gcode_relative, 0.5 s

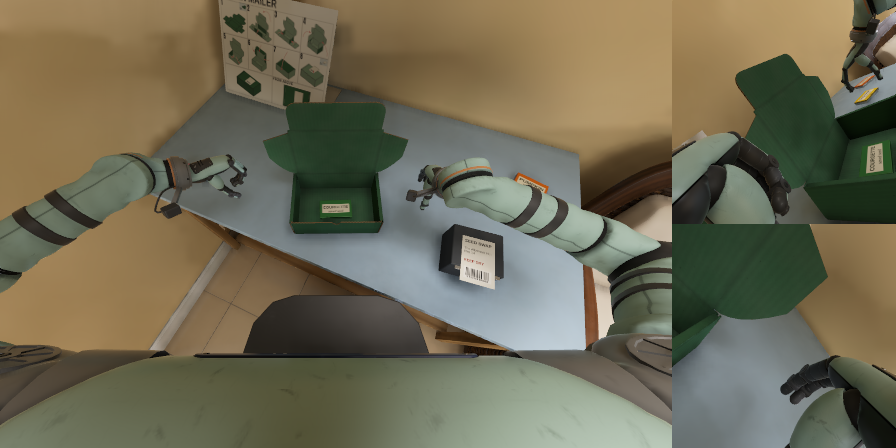R 445 -222 853, 1 -2 -100, 99 -14 1, 70, tips 12 -2 104, 18 81 105, 3 81 105. L 437 212 902, 9 -44 -89, -64 66 -39, 9, tips 13 -6 104, 16 -26 76, 5 -28 75. Base. Head 0 57. Camera 128 0 1339, 42 0 -91, 0 -100 0

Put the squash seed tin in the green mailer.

T1 G91 G1 X25.8 Y-103.4 Z-17.3 A-0.1 B-0.4 C-9.8 S70.3
T2 G91 G1 X0.0 Y0.0 Z0.0 A0.0 B0.0 C0.0 S9.1
